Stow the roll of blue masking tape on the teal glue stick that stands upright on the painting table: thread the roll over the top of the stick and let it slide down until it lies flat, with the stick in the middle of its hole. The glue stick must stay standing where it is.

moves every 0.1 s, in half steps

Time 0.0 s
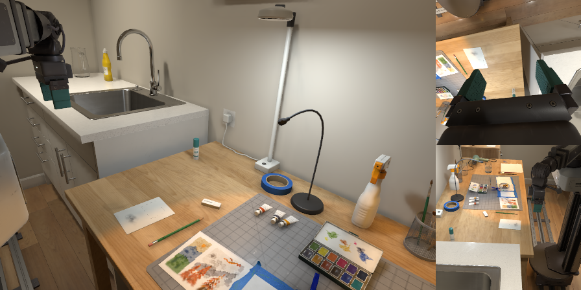C524 R394549420500600500430500571094e400500395

hold
R500504500
R500512500e500512500
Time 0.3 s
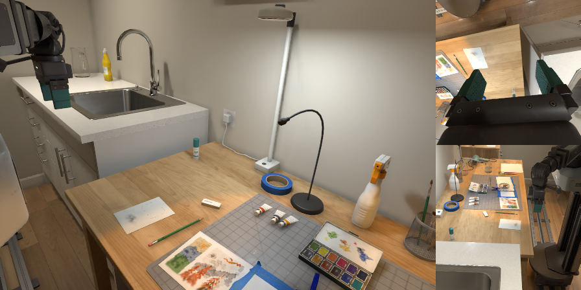C524 R394549420500600500430500571094e400500395

R500526500e500526500
R500540500e500538500
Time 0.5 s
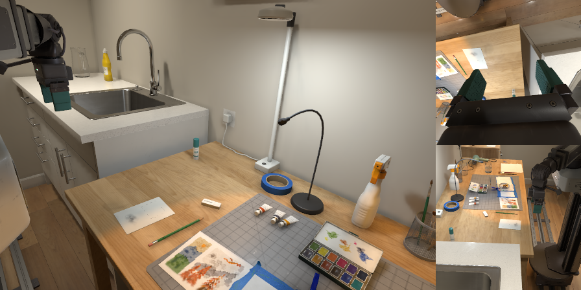C524 R394551420500600500430500571094e400502395

R500552500e500546500
R500562500e500548500
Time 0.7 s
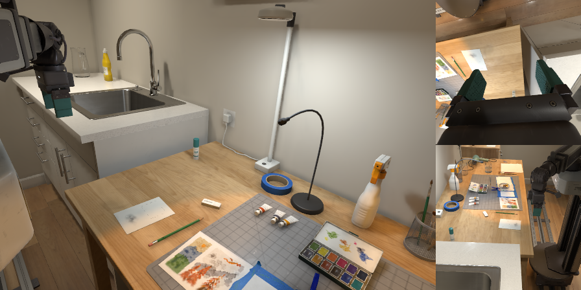C524 R394556420500600500430500571094e400507395

R500562500e500548500
R500562500e500548500
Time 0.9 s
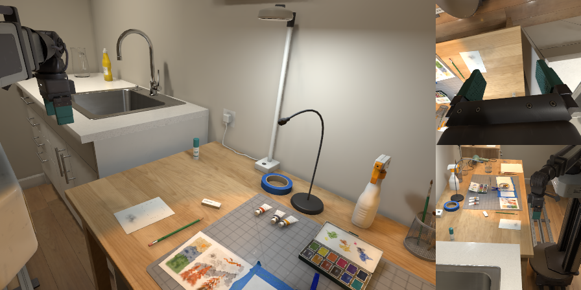C524 R394561420500600500430500571094e400512395

R500560500e500548500
R500562500e500548500
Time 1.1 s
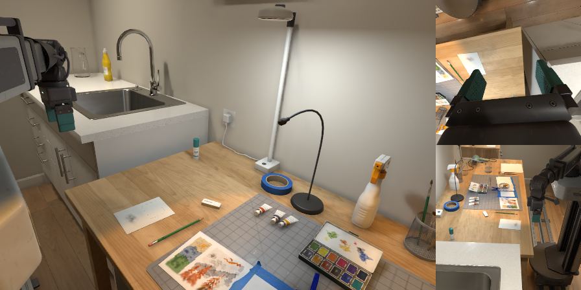C524 R394566420500600500430500571094e400517395

R500560500e500548500
R500560500e500548500
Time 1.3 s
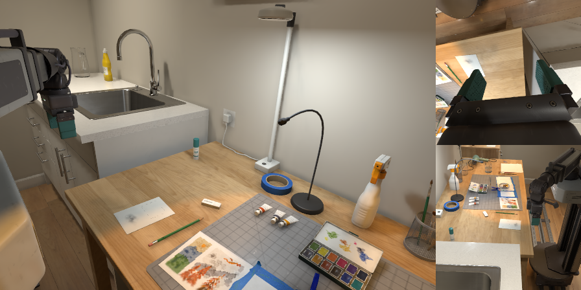C524 R394571420500600500430500571094e400522395

R500560500e500548500
R500562500e500548500
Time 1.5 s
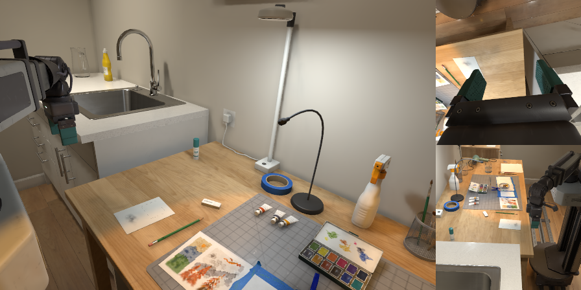C524 R394574420500600500430500571094e400527395

R500562500e500548500
R500562500e500548500
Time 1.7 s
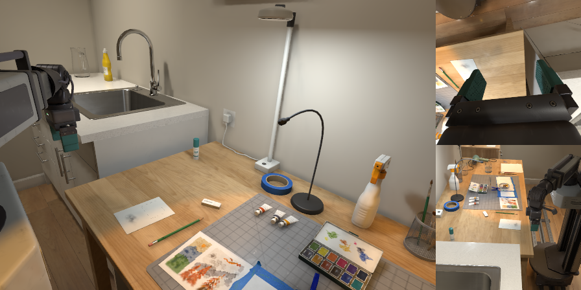C524 R394581420500600500430500571094e400532395

R500556500e500548500
R500546500e500546500
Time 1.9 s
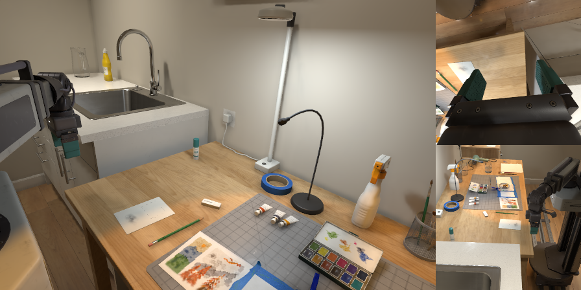C524 R394584420500600500430500571094e400537395

R500530500e500530500
hold
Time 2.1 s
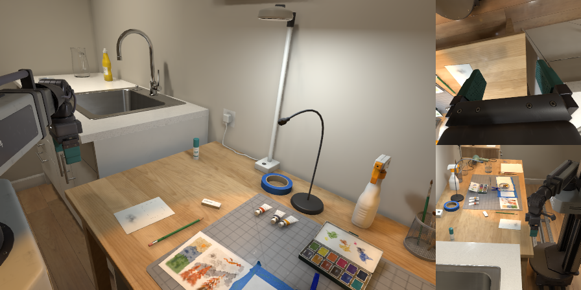C524 R394590420500600500430500571094e400541395

hold
hold
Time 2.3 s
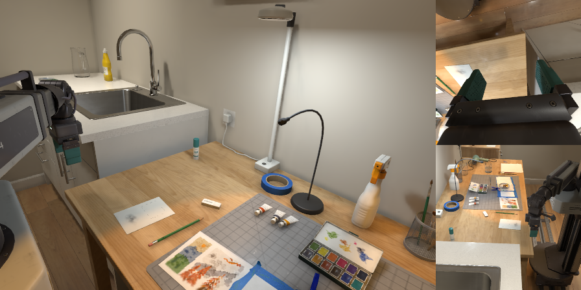C524 R394590420500600500430500571094e400541395

hold
R530500504500510500500
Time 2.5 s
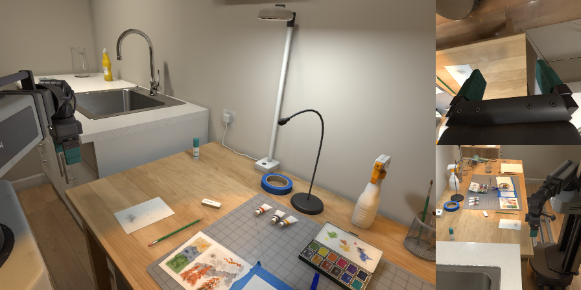C524 R394590420500600500430500571094e400541395

R564500507500520500500
R599500512500530500500
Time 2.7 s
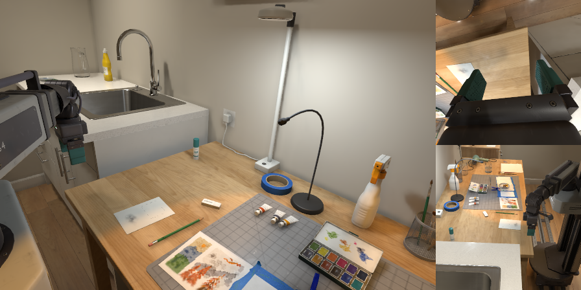C524 R398589420500600500433500574094e404541396

R619500514500536500500
R631500515500542500500
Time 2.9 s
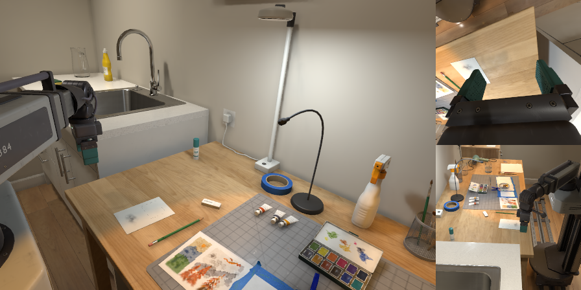C524 R411589422499600500444500583094e413541397

R633500515499542498500
R633500515499542498500
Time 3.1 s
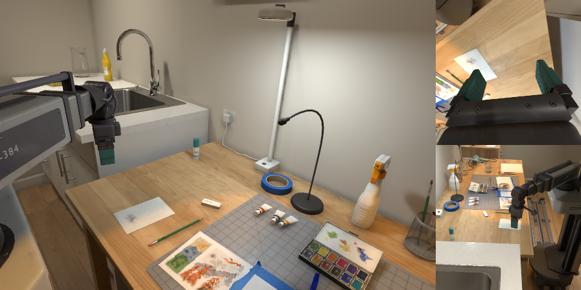C524 R425590423499600500457500590094e424541399

R633500515501540497500
R635500516501542497500
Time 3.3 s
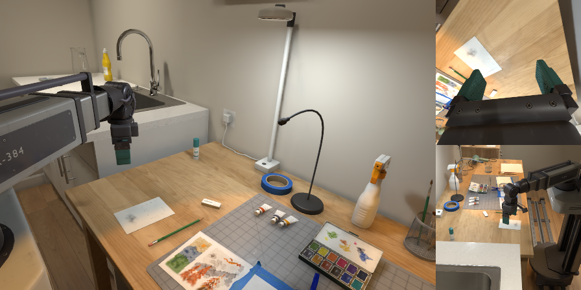C524 R438590425499600500470500595094e434541400

R633500515499542498500
R631500515499542498500
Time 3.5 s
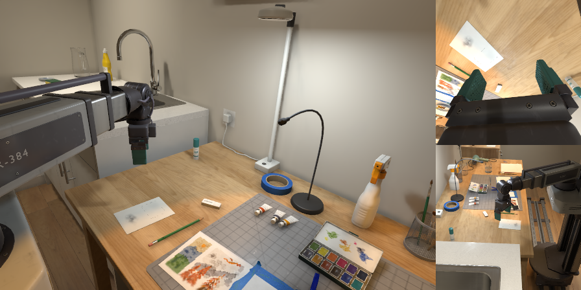C524 R451589427499600500484500599094e445541403

R633500517499542498500
R633500517501542497500
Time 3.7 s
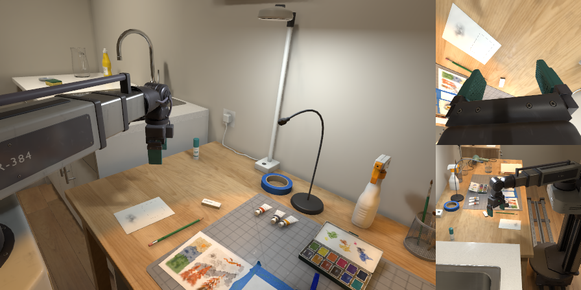C524 R464590428499600500498500600094e456541405

R633500517501542497460
R633500517499542498460
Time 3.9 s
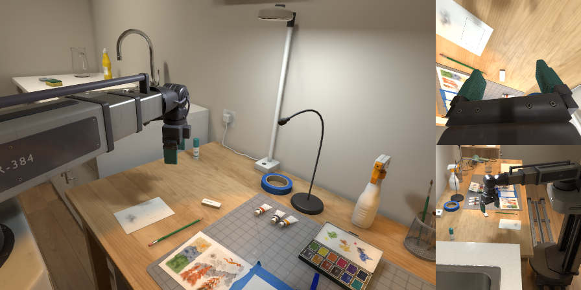C524 R477590430499600500513500599094e467541407

R635500516499542498460
R633500517499540498500
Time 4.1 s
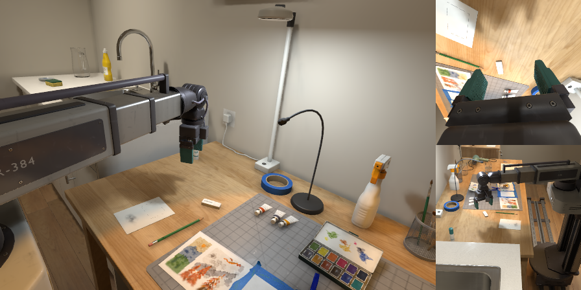C524 R490590432499600500527500596084e478541410

R633500515501540497460
R633500517499540498500
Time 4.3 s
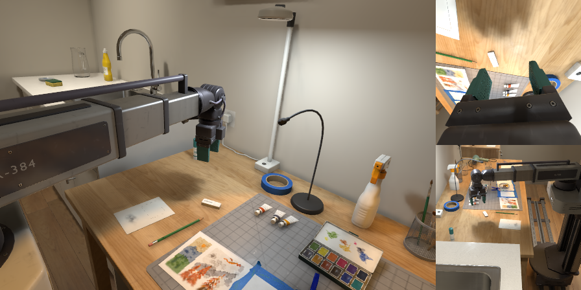C524 R503590433500600500540500592066e490541412

R635500516500542500500
R633500517500542500500
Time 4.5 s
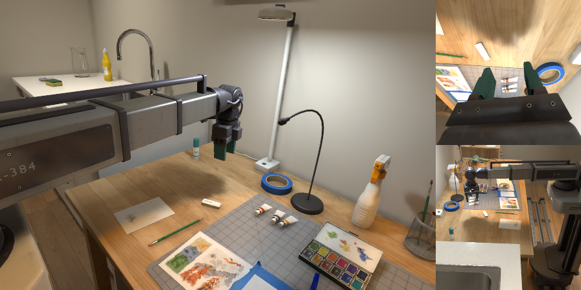C524 R513589435500600500549501587054e502541415

R633500517501542497500
R633500517499542498500
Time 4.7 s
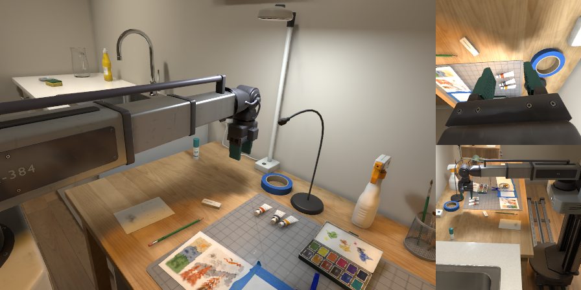C524 R529589437499600500564500577054e514541418

R631500515499542498500
R613500514499536498500
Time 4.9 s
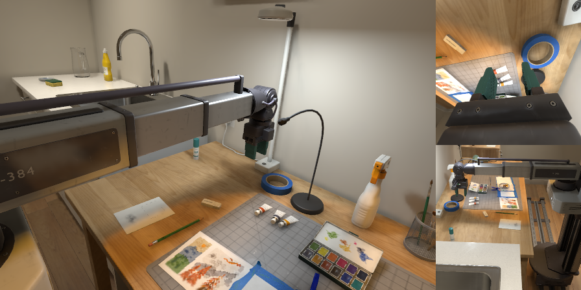C524 R542590438499600500574501567044e526541420

R590500511501528497500
R551500506
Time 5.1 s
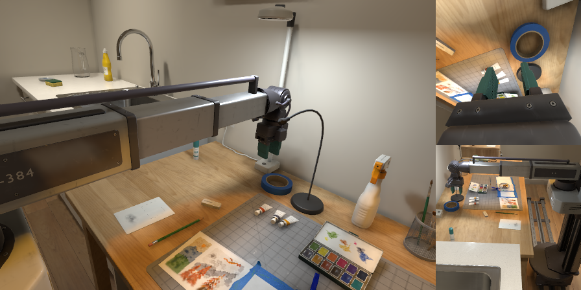C524 R552590440500600500581500559044e535541422

R519500503500506500500
hold
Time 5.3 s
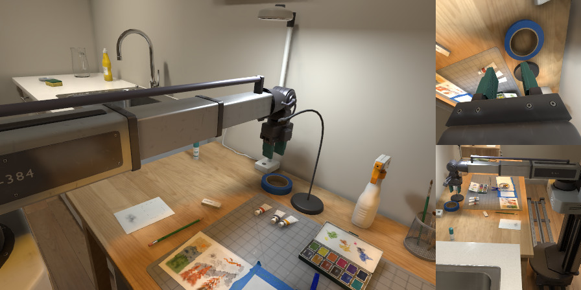C524 R554590440500600500582500557044e537541422

R500500500500500500500
hold
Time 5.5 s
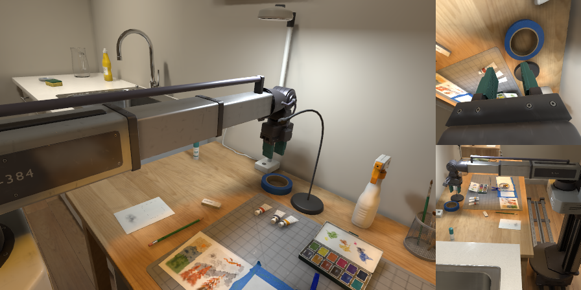C524 R554590440500600500582500557044e537541422

R500504500
R500514500e500514500
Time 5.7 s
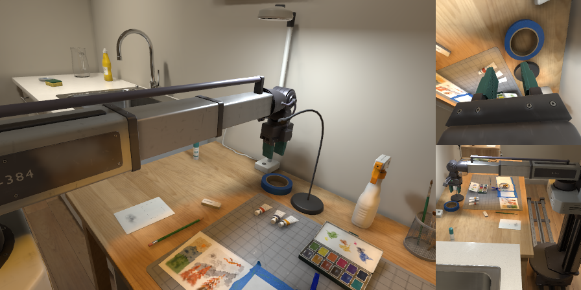C524 R554590440500600500582500557044e537541422

R500532500e500530500
R500548500e500544500
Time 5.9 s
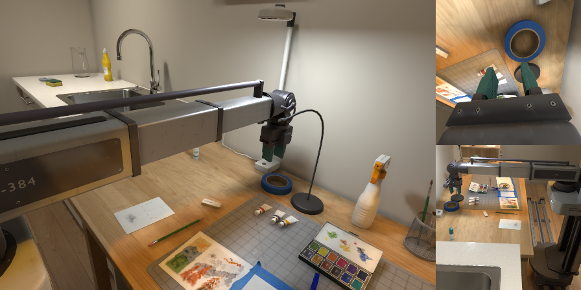C524 R554594440500600500582500557044e537544422

R500560500e500550500
R500562500e500548500
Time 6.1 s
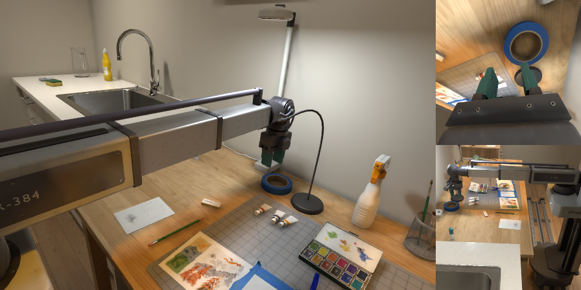C524 R554599440500600500582500557044e537549422

R500562500e500548500
R500560500e500548500
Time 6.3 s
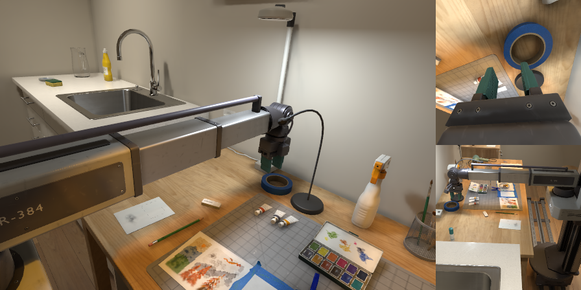C524 R554604440500600500582500557044e537554422

R500562500e500548500
R500560500e500548500
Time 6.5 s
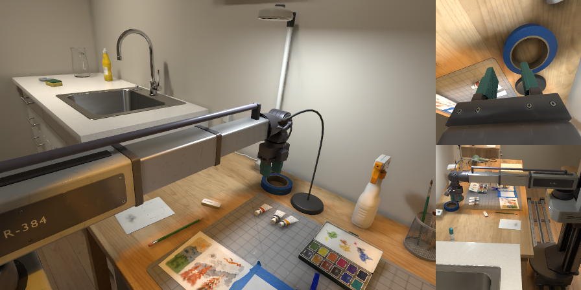C524 R554609440500600500582500557044e537559422

R500552500e500548500
R500536500e500536500
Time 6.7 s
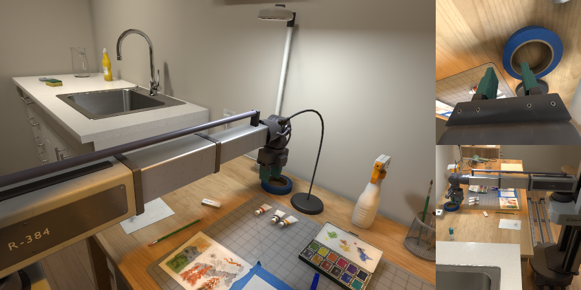C524 R554614440500600500582500557044e537564422

hold
hold
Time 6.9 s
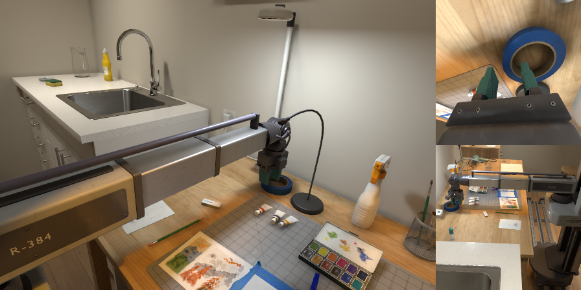C524 R554615440500600500582500557044e537566422

hold
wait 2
R500504500
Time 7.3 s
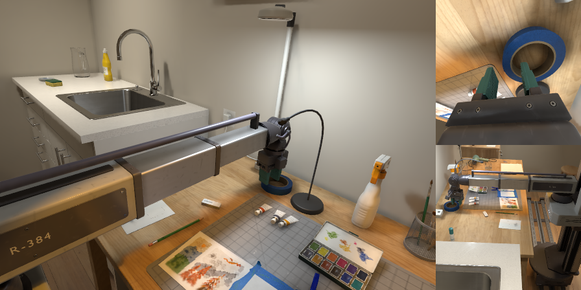C524 R554614440500600500582500557044e537566422

R500516500e500516500
R500532500e500532500
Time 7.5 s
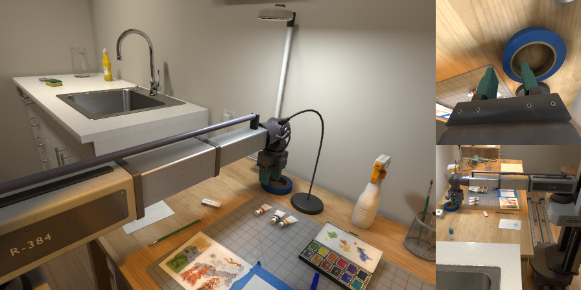C524 R554615440500600500582500557044e537567422

R500542500e500542500
R500540500e500540500
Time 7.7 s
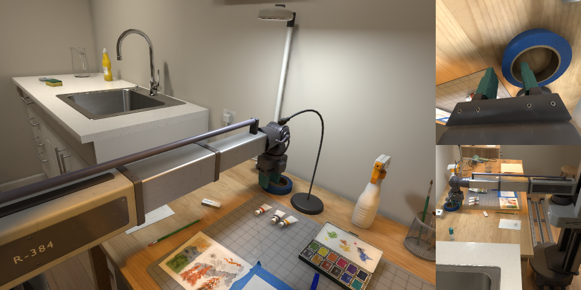C524 R554620440500600500582500557044e537571422

R500524500e500524500
hold
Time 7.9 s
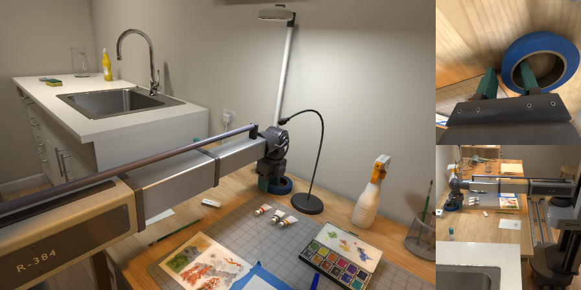C524 R554623440500600500582500557044e537574422

hold
R500498500500500500460
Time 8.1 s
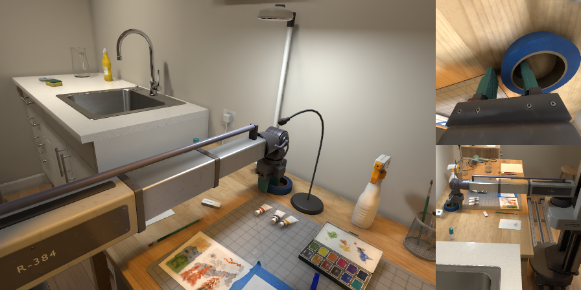C524 R554623440500600500582500557044e537574422

R500500500500500500460
R500500500500500500460
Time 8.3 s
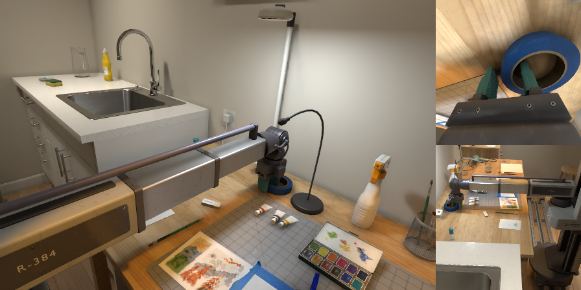C524 R554623440500600500582500557042e537574422

R500500500500500500460
R500500500500500500467
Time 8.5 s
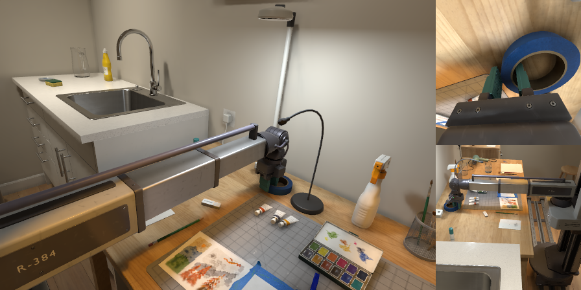C524 R554623440500600500582500557024e537574422

hold
hold
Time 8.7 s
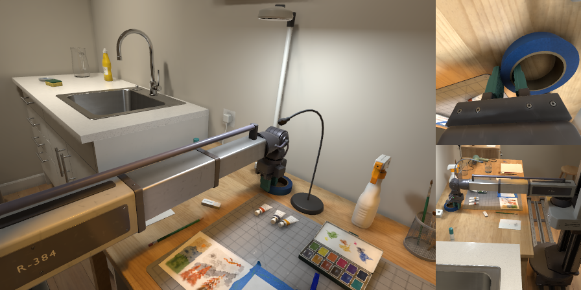C524 R554623440500600500582500557021e537574422

hold
R500498500
R500488500e500488500
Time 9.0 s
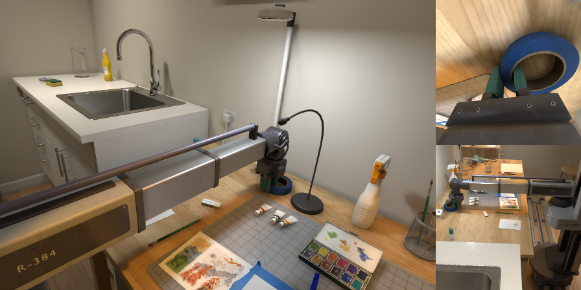C524 R554622440500600500582500557021e537574422

R501474502e500474500
R500458500e500462500
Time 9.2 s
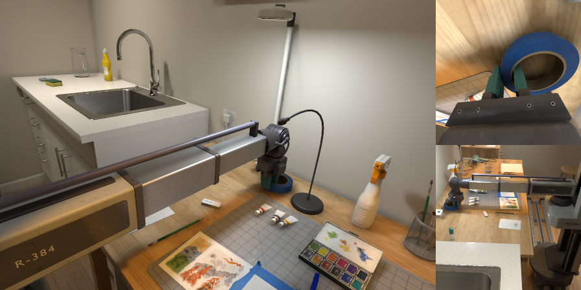C524 R555619440500600500582500557021e537572422

R500444500e498454501
R500436500e497450499
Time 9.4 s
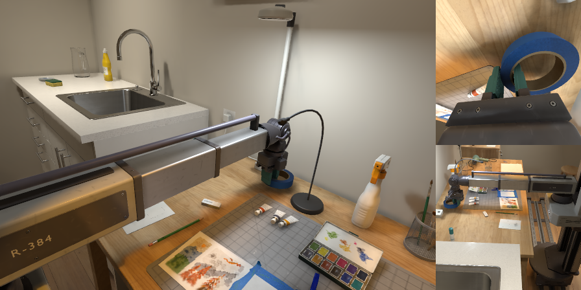C524 R554614440500600500582500557021e537567422

R500438500e500452500
R500440500e499452498
